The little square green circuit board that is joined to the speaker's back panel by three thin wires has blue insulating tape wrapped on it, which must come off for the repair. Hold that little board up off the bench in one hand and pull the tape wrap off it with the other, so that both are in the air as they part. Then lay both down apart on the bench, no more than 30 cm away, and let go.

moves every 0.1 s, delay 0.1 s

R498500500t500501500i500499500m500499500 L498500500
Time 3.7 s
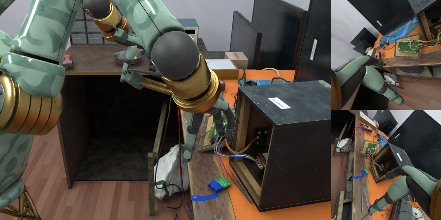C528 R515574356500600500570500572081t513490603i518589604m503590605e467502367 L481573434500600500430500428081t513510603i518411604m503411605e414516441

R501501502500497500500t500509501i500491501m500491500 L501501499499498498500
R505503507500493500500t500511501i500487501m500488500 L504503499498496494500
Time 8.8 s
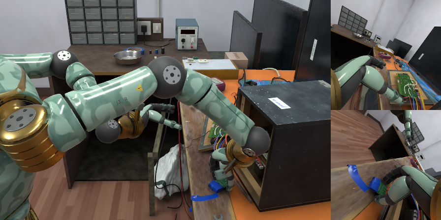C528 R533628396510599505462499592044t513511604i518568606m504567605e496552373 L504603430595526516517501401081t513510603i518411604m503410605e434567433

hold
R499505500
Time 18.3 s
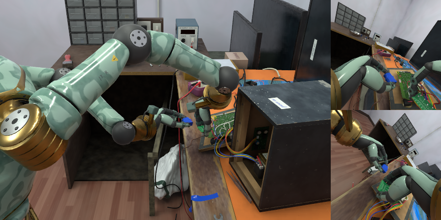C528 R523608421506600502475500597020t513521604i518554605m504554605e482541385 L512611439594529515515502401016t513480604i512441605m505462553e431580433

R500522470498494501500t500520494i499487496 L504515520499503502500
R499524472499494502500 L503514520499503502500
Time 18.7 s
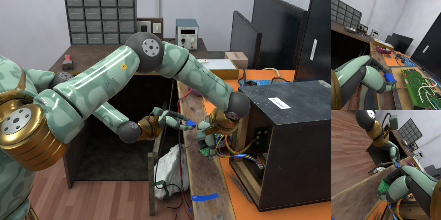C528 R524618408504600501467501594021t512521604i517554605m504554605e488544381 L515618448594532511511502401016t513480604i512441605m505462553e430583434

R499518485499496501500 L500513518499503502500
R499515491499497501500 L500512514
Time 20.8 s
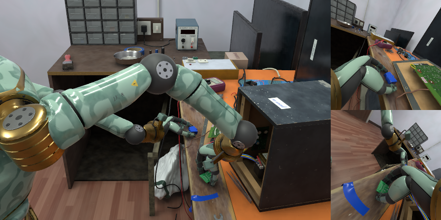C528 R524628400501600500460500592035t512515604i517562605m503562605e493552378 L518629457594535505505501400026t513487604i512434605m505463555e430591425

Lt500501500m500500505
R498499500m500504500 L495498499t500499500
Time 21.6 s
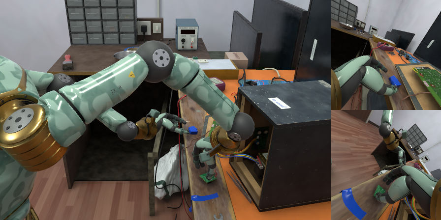C528 R521622400501600500460500592033t513519604i518564605m503564604e490545378 L511625457593535506506501400028t513489604i512433605m505463562e426584441

R469478499 L470481496
R473483499 L477486497
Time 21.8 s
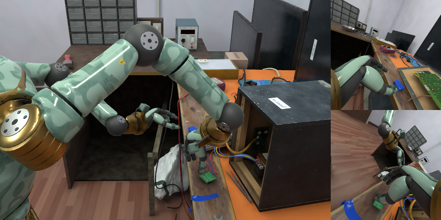C528 R515617400501600500460500592039t513514604i518566605m503565605e485538379 L504621457594535506506501400028t513489604i512433605m505463562e422579448

R481488499t500499500 L486492498
R490494499 L493496498
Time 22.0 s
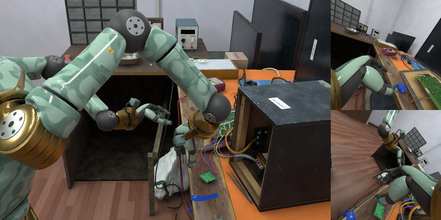C528 R509613400502600500460500592041t513513604i518566606m503566605e480533380 L499617456594535506506501400028t513489604i512433605m505463563e419576452

R496498500
R498499500 L499500499
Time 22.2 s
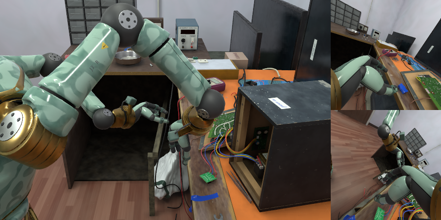C528 R507611400501600500460500592041t513513604i518566606m503566605e479531380 L498616456593535505505501400028t513489604i512433605m505463563e418575453

hold
hold
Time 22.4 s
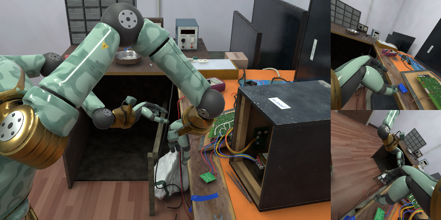C528 R507611400501600500460500592041t513513604i518566606m503566605e478531380 L498616456593535505505501400028t513489604i512433605m505463563e418575453

hold
hold
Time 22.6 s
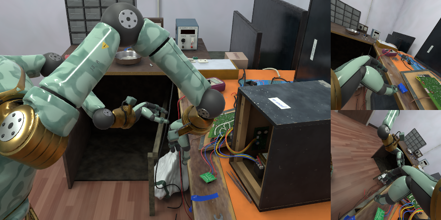C528 R507611400501600500460500592041t513513604i518566606m503566605e478531380 L498616456593535505505501400028t513489604i512433605m505463563e418575453

hold
hold
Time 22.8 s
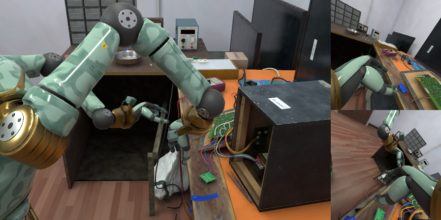C528 R506611400501600500460500592041t513513604i518566606m503566605e478531380 L498616456593535505505501400028t513489604i512433605m505463563e418575453

hold
hold
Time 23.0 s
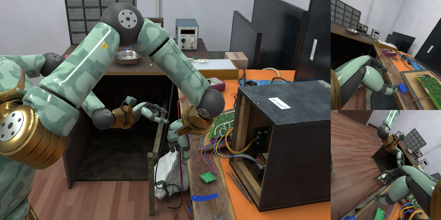C528 R506611400501600500460500592041t513513604i518566606m503566605e478531380 L498616456593535505505501400028t513489604i512433605m505463563e418575453

hold
hold
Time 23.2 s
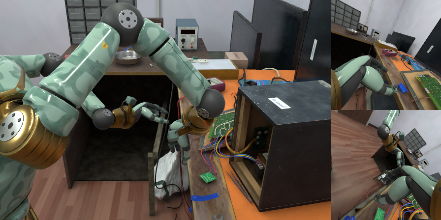C528 R507611400501600500460500592041t513513604i518566606m503566605e478531380 L498616456593535505505501400028t513489604i512433605m505463562e418575453

done
